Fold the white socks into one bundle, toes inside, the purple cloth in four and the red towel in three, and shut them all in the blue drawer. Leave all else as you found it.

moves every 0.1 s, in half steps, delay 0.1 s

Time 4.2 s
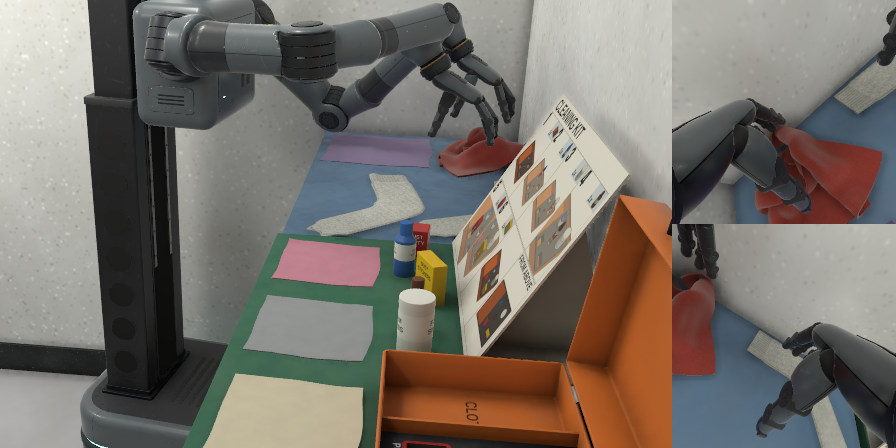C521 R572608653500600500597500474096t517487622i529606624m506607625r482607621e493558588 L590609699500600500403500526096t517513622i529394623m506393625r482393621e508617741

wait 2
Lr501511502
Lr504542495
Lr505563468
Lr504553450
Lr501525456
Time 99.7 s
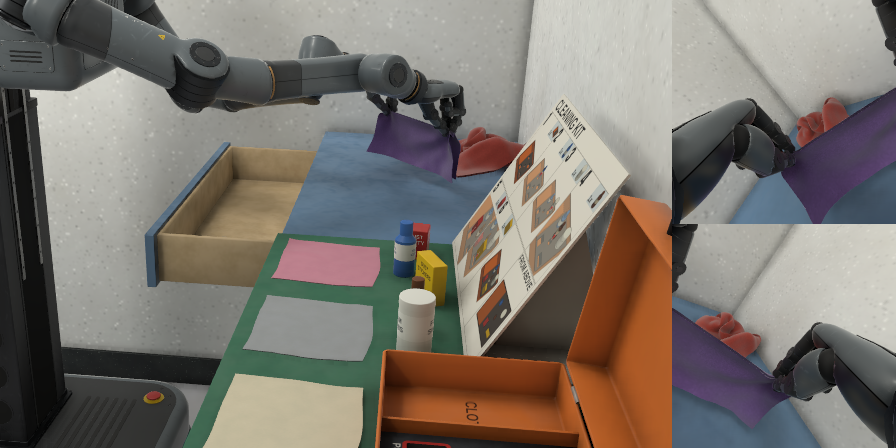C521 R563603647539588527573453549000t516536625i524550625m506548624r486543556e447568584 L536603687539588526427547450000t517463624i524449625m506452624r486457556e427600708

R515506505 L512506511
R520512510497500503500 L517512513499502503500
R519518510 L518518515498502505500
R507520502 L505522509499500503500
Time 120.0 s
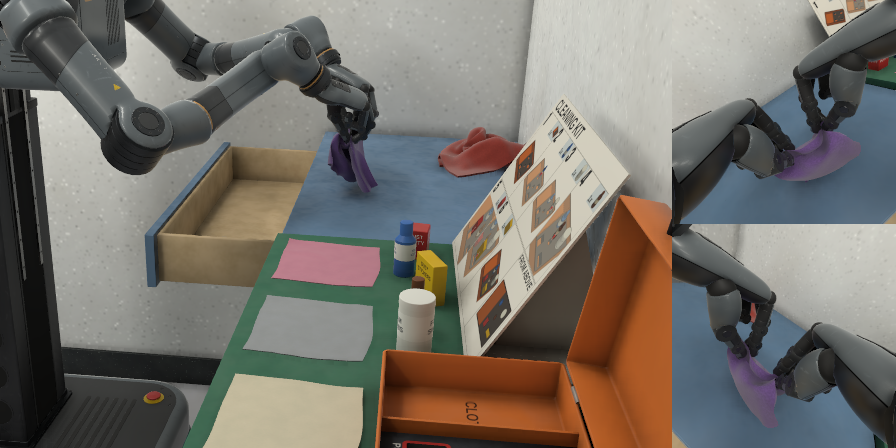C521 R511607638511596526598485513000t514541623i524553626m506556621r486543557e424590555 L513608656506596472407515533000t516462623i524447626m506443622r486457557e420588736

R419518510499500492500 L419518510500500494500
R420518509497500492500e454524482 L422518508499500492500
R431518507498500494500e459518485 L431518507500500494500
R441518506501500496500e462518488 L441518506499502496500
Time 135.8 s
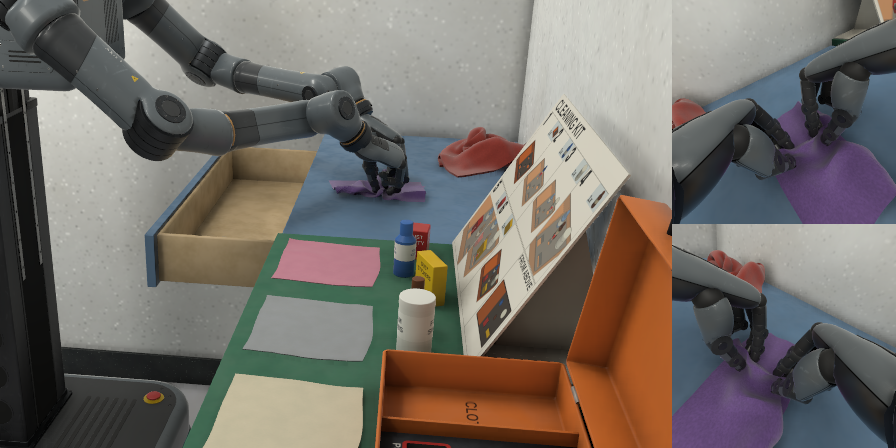C521 R532633641503594533600494506005t517533625i524551625m506559624r487540567e433586569 L532634657498594467403506524005t517465624i524445626m506441624r487460567e432588724

Rt504533485i498482492m500484493 Lt500492499i499507498
Rt504535483i498481491m500483492r500500497 Lt501491498m500502500
Rr500500497 Lt502479492i499513495m500508497r500500498
Rt504533484r500500497 Lt504467485i498520492m500514494r500500497
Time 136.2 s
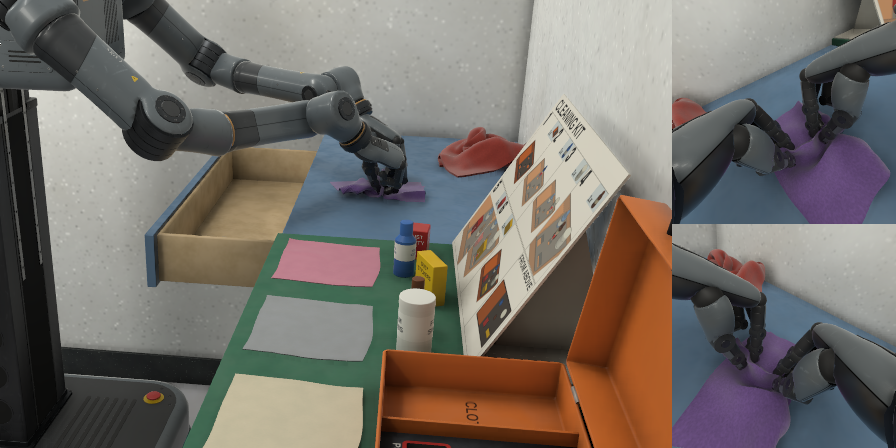C521 R532634641503594533600494506000t518536623i524551625m506554623r487540563e433586569 L532634657498594467403506524002t517462624i524446626m506441624r487460566e432588725

R501506497r500500497 L501510502t505465482i498522490m500514493
R501500497r500500497 L501504502r500500497
R501490497i498479490 L501494502t505465482i498523490m500512494r500500497
R501476497r500501497 L501478502
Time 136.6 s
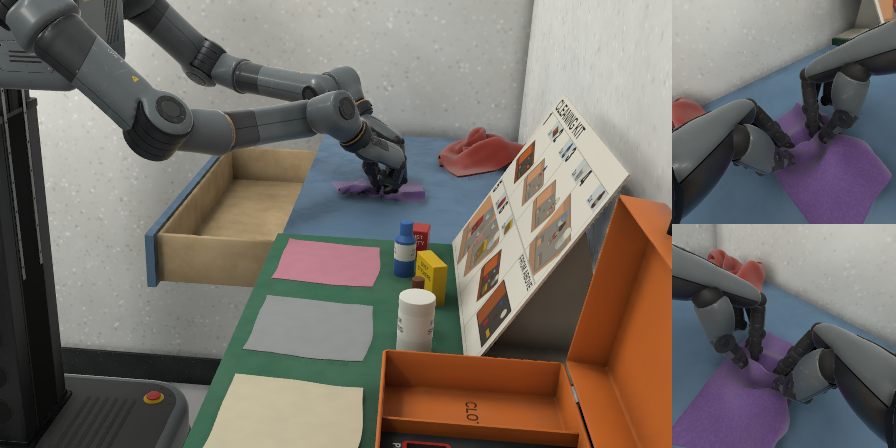C521 R532633641503594533600495506000t518537623i524552625m506552622r487540559e433586569 L532634657497594467403505524000t517461624i524445626m506444623r487460562e432588725

R499464498e508486487 L501464502r500500497
R499468498 L499466503
R500478500r500501499 L498478501r500500497
R500488500 L500490500r500499498
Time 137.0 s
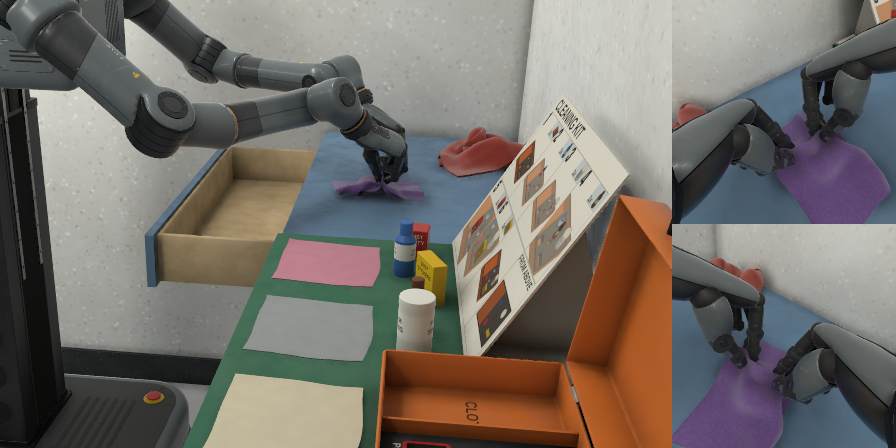C521 R532627641503594533600495506000t518537623i524552625m506552622r487541557e435584567 L532627657497594467403505523000t517461624i524445626m506445623r487460559e433586726

Rr500501499 Lr500499498
hold
Lr500499499
R499498498 L500496500
R501488497499500498500 L502488499r500499499
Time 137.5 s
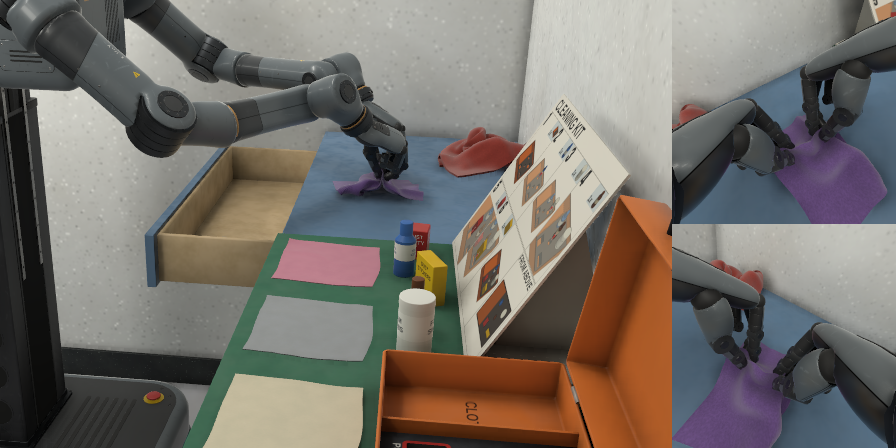C521 R532626641503594533600495506000t518537623i524552625m506552622r486542556e435584567 L532627657497594467403505523000t517461624i524445626m506445623r487458557e433586726

R503474497499502498500 L504474499499502498500r500499499
R505454496499504496500 L506452498500504494500
R506436494499504492500 L509436495499504492500
R509430490500506487500 L514430491498506488500
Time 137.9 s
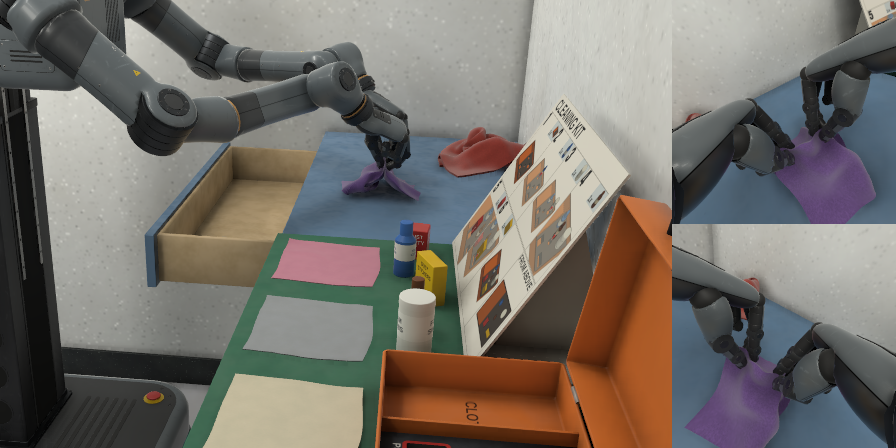C521 R533616640507594532600491504000t518537623i524552625m506552622r486542556e436583565 L534617656500594467404509525000t517461624i524445626m506445623r486457556e435584727

R514434486498508482500 L519432489498510484500
R523448486496510476500 L527448486496510478500
R526464484495510474500 L531466487496508472500
R526484489495506472500e496504495 L530484489496506472500
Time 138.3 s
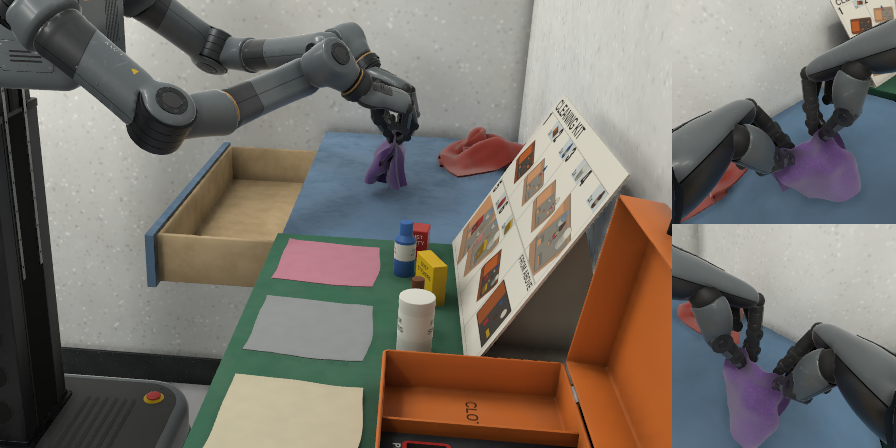C521 R538604637525592529597475497000t518537623i524552626m506552622r486542556e436582564 L540605653513593464408525531000t517461624i524445626m506445623r486457556e437582727

R523496492495502474500 L525496493495504474500
R518502496497502480500 L518502498495502480500
R510506499498500488500 L513504500497500486500
R504506501498500494500
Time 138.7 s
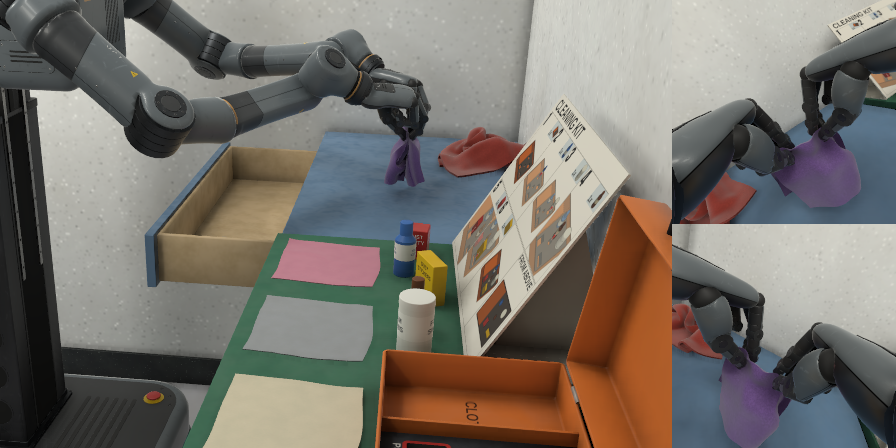C521 R543604636539588526592461497000t518537623i524553626m506552622r486542556e435584564 L544604652526589462414539532000t517461624i524445626m506445623r486457556e436585725

hold
hold
R499500498
hold
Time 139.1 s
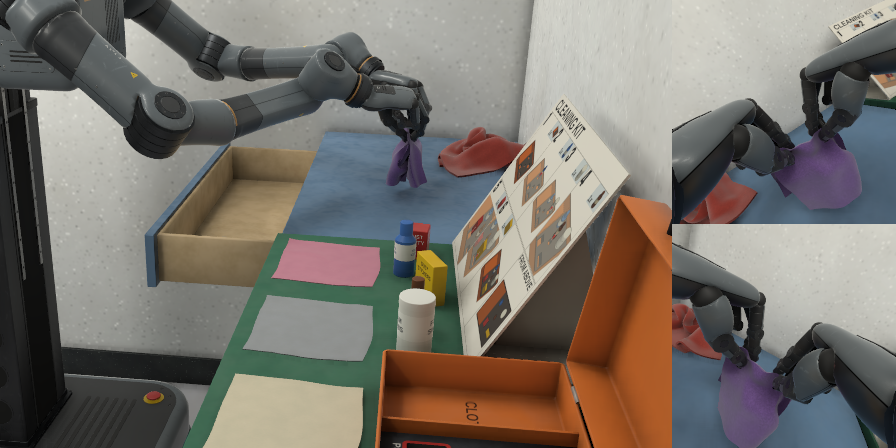C521 R543604636540588526592460497000t518537623i524553626m506552622r486542556e434584564 L545605652527588461414540532000t517461624i524445626m506445623r486457556e435585725

hold
hold
hold
hold
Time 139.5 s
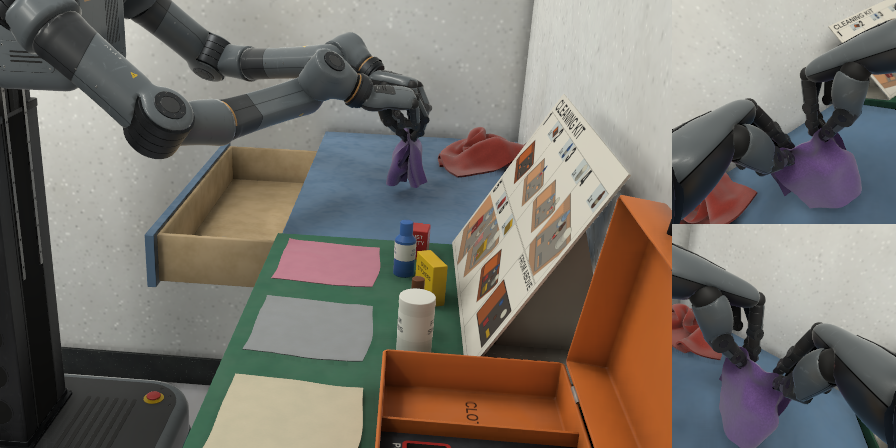C521 R543604636540588526592460497000t518537623i524553626m506552622r486542556e434584564 L545605652527588461414540532000t517461624i524445626m506445623r486457556e435585725

hold
hold
hold
hold
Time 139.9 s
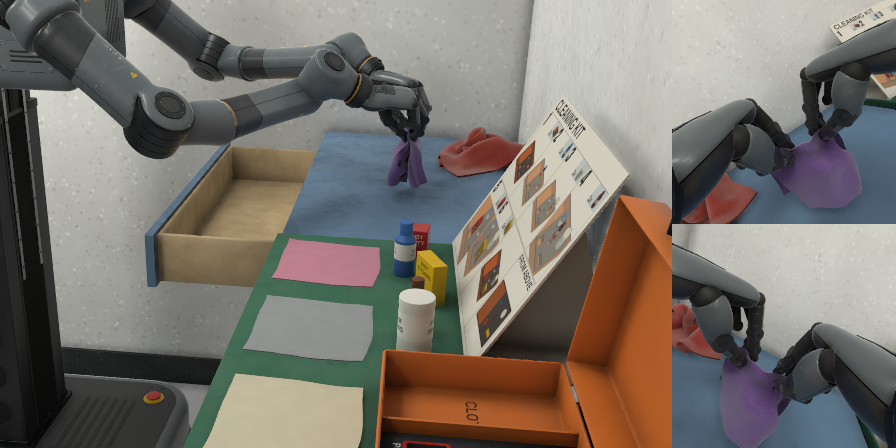C521 R543604636540588526592460497000t518537623i524553626m506552622r486542556e434584564 L545605652527588461414540532000t517461624i524445626m506445623r486457556e435585725

hold
hold
hold
hold
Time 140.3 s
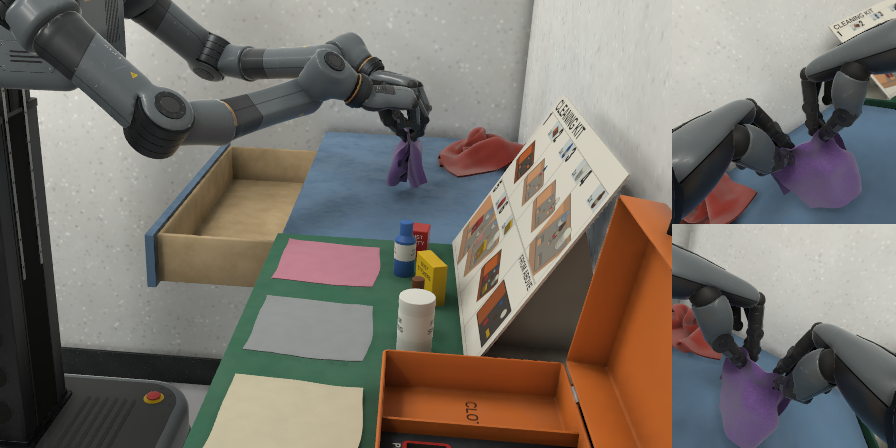C521 R543604636540588526592460497000t518537623i524553626m506552622r486542556e434584564 L545605652527588461414540532000t517461624i524445626m506445623r486457556e435585725

hold
hold
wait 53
R496504499499500498500 L496506501499500498500
R487512500 L488512502
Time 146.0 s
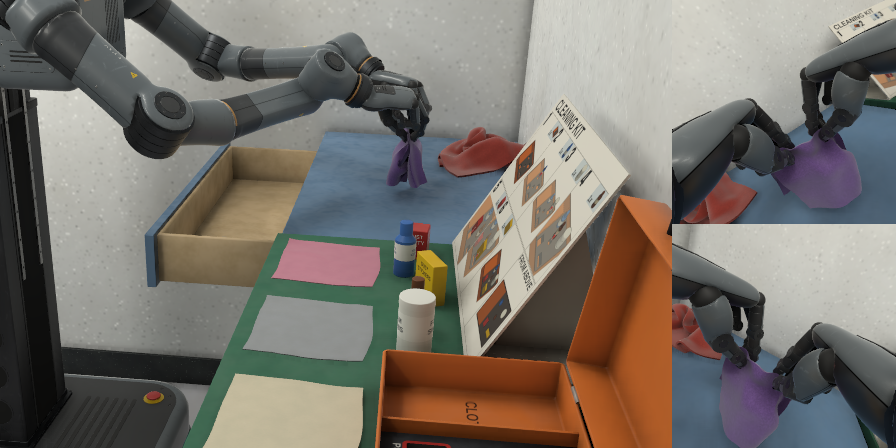C521 R543604636540588526591460497000t518537623i524553626m506552622r486542556e434584564 L545605652527588461414540532000t517461624i524445626m506445623r486457556e435586725

R475520502499500496500 L475520502499500496500
R461524503500500494500 L461524505498500494500
R449524505500500494500 L447524506498500494500
R439522507499500496500 L437524507499500496500
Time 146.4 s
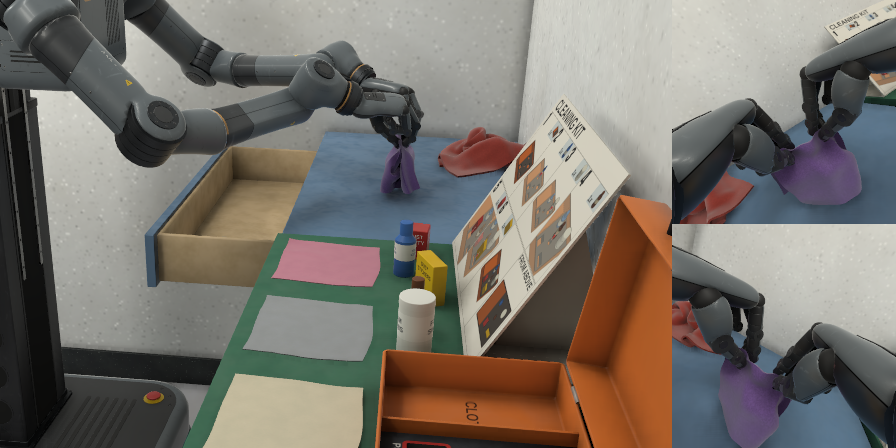C521 R536609636543587526590457497000t518537623i524553626m506552622r486542556e428590562 L538610653530587460416543531000t517461624i524445626m506445623r486457556e427591727

R431522507499500496500e459528480 L432522507499500496500
R431520507 L432520507
R432524505499500498500 L432524507501500497500
R434528506499500498500 L435528508501502497500
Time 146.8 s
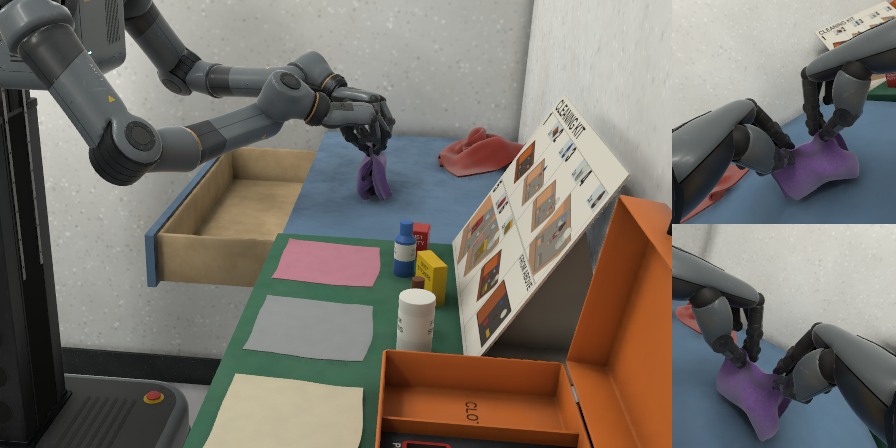C521 R521614638545586525589454498000t518537623i524553626m506552622r486542556e418597559 L523614654532586460417546531000t517461624i524445626m506445623r486457556e412596730

R439534507499500496500 L439536507499502496500
R443540505499500496500 L441542508499500496500
R443544505499500496500e456518490 L441544506499500498500
R441544506 L441544506499500498500
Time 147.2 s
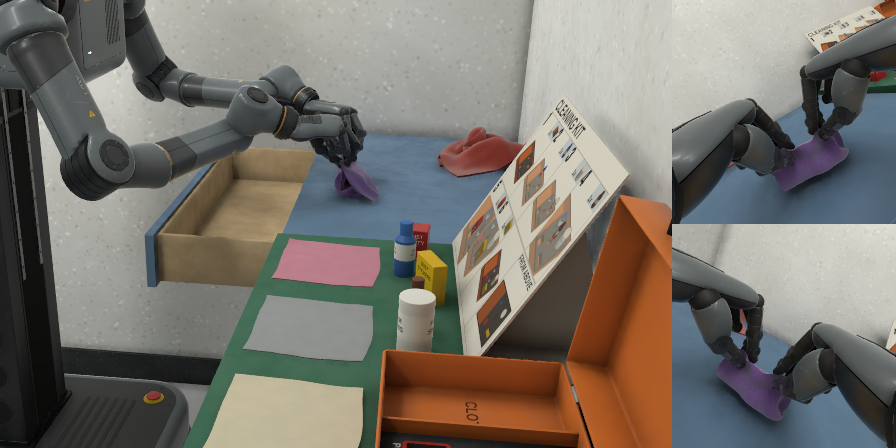C521 R508622639547585524588452498000t518537623i524553626m506552622r486542556e407602557 L510622656535585460418548531000t517461624i524445626m506445623r486457556e397600731

R438540505499500498500 L439538507
R439534507 L439532507499500498500
R453524504 L451524506
R469514502 L468516505
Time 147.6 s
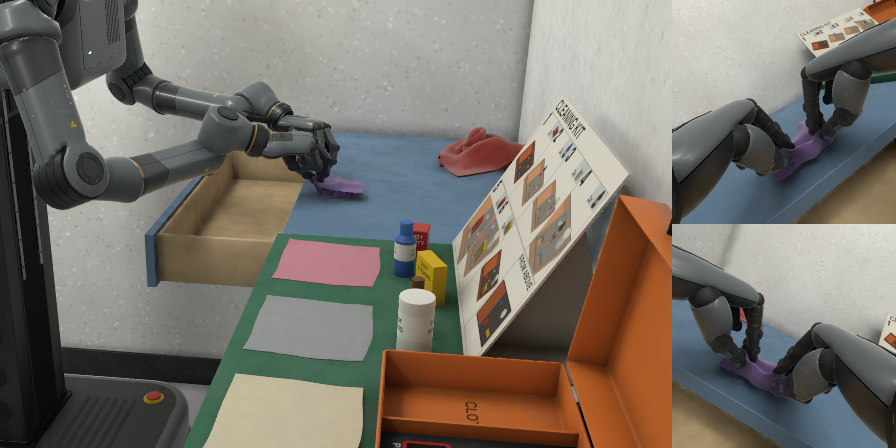C521 R495630641549584524587450498000t518537623i524553626m506552622r486542556e398605556 L496630657536584459419550530000t517461624i524445626m506445623r486457556e382601729

R485508501 L485508501
hold
hold
hold
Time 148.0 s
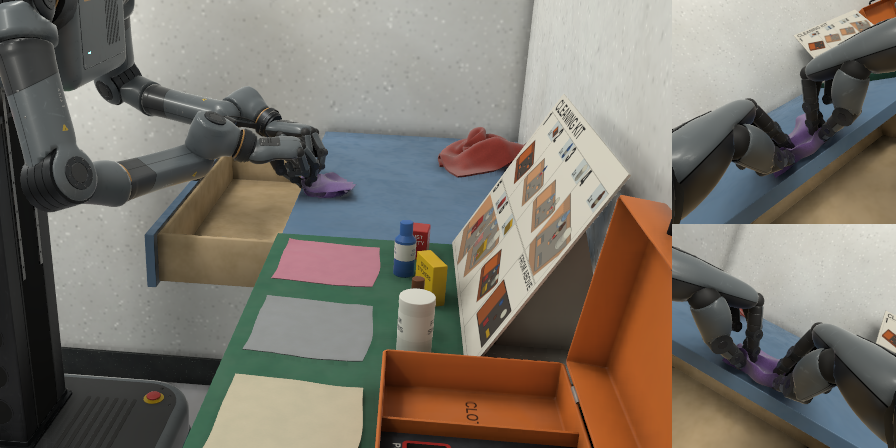C521 R492631641548584524587451498000t518537623i524553626m506552622r486542556e396605556 L494632657536584459419550530000t517461624i524445626m506445623r486457556e380601729

hold
hold
hold
hold
hold
hold
R500500500
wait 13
R490502501 L490502501
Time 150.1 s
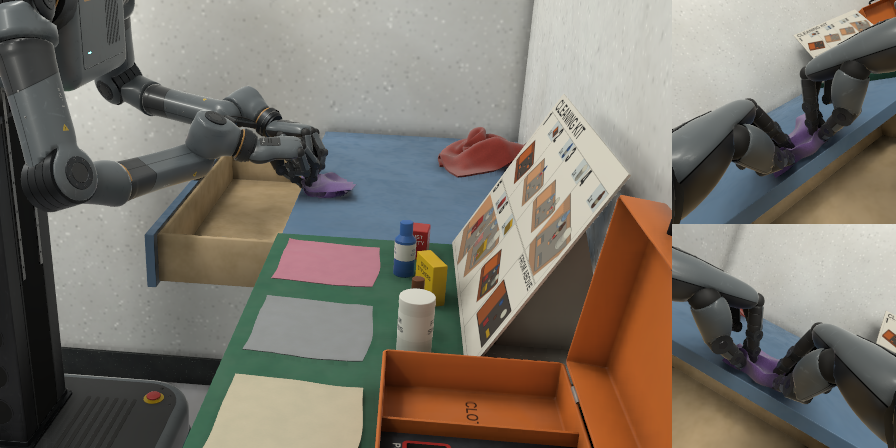C521 R492631641548584524587451498000t518537623i524553626m506552622r486542556e396605556 L494632657536584459419550530000t517461624i524445626m506445623r486457556e380601729

R477506502e489500493 L478508504
R461514503e480502490 L460514506
R449522505e468504492 L449524505
R453536504e467506497 L451538506501500502500
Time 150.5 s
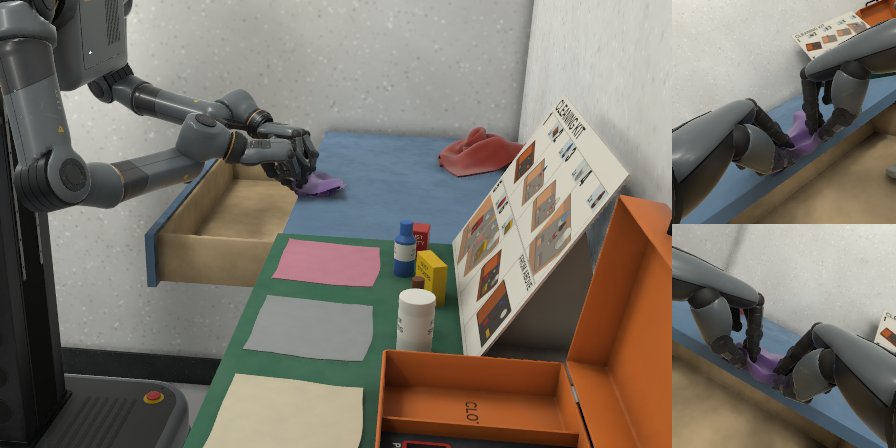C521 R484634642549584524587450498000t518537623i524553626m506552622r486542556e392606555 L486634658536584459419550530000t517461624i524445626m506445623r486457556e372600729

R463552504501500504500e475506500 L461554505501502504500
R480564503502500506500e482504504 L478564504502502506500
R489568500502500506500e490504508 L488568502503500508500
R487568500501500510500e494504508 L488568502501500510500
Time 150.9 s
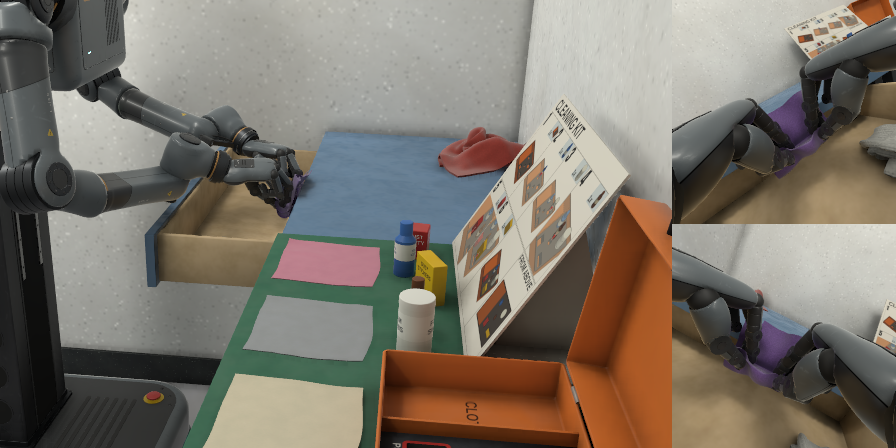C521 R478647643546585525588453498000t518537623i524553626m506552622r486542556e387607556 L480648659533586460417546531000t517461624i524445626m506445623r486457556e368600726

R484564502502500512500e494504508 L484564502502500512500
R473552503503500516500 L473552503503500514500
R500500500500500500500 L502494499499500498500
hold
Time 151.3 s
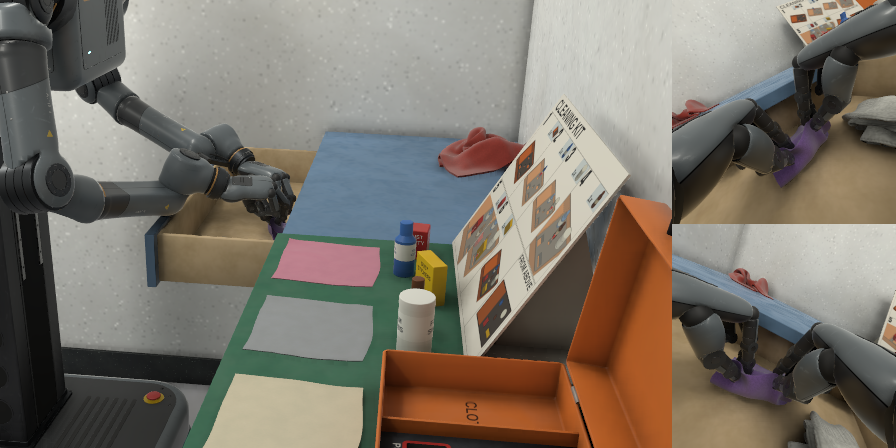C521 R476653643543587526590456497000t518537623i524553626m506552622r486542556e387607556 L477656659528587461415542532000t517461624i524445626m506445623r486457556e368600726

hold
Rm500490495
hold
hold
L501500502
R500502500
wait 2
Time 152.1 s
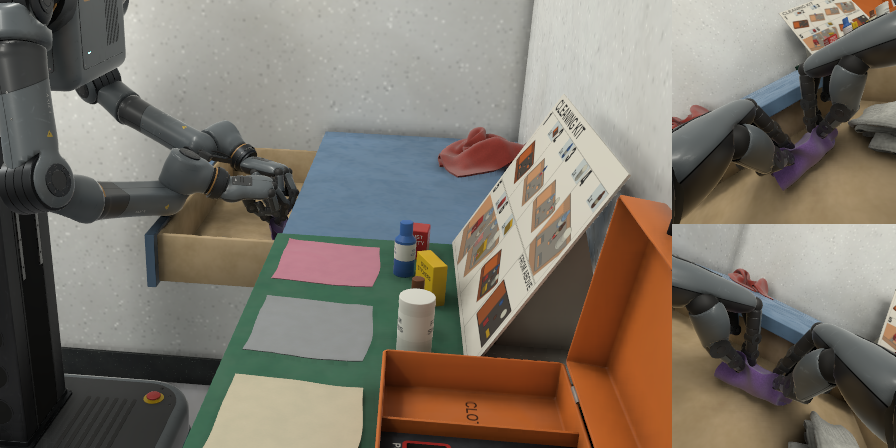C521 R476653643543587526590456497000t518537623i524553626m506552622r486542556e387608556 L478654659530587460416543532000t517461624i524445626m506445623r486457556e368600726

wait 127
R497500499499500504500 L498498501502500506500
R496498499501500510500 L496494501501500510500
R494492500504500518500 L492490503503500516500
R487492500504500524500 L486490503506500523500
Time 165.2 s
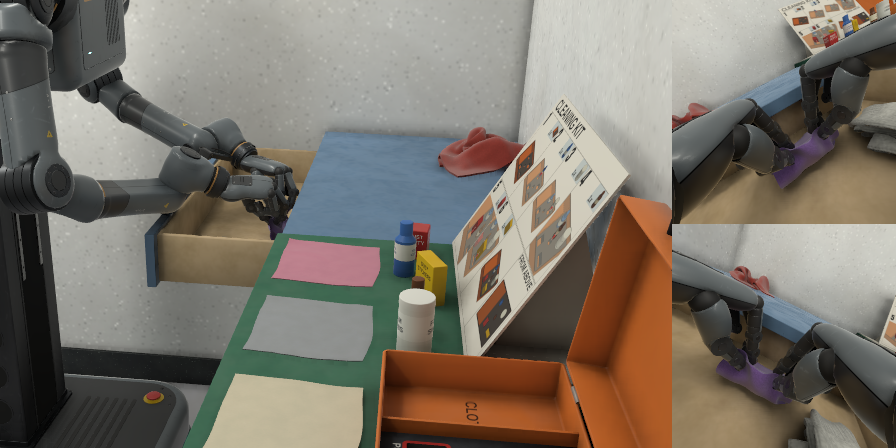C521 R476652643538589527592461497000t518537623i524553626m506552622r486542556e387608556 L477653659525589461413538532000t517461624i524445626m506445623r486457556e370599729

R481500500504500528500 L482496502505500528500
R477510502504500530500 L480506503506500530500
R473516503504500528500 L474514505506500530500
R469522502505500526500 L470520504505500526500
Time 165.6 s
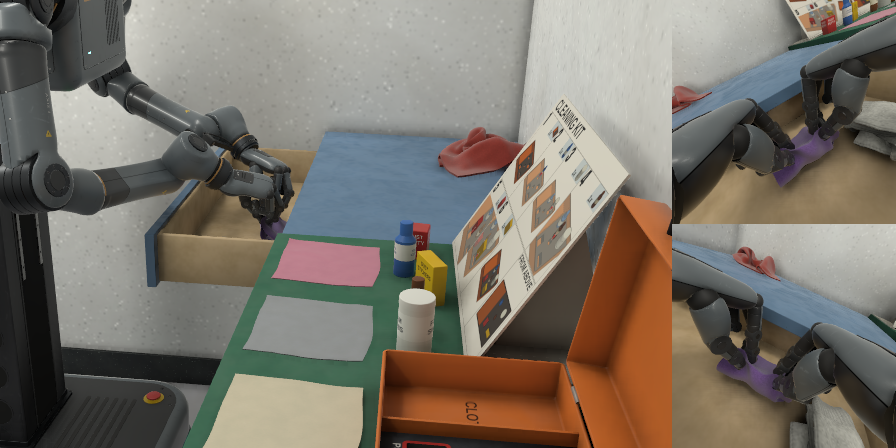C521 R470653643518594530598482496000t518537623i524553626m506552622r486542556e387607556 L472654660506594465407518533000t517461624i524445626m506445623r486457556e375596735

R467526503503500520500e498498494 L468526505505500520500
R467526503503500514500 L467526503503500514500
R469520502501500510500 L469522502501500510500
R471518502500500506500 L472518504503500508500
